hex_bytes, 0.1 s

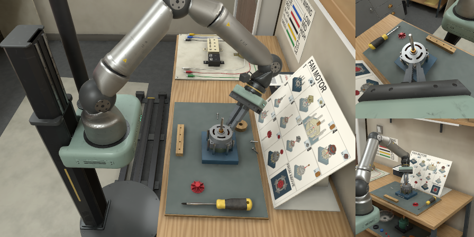R 170 698 696, -54 70 -48, -65 2 76, 8. Base. Camera 802, -1 69 72, 100 2 0

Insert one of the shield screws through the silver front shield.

7FC801806800800800FF7800800800
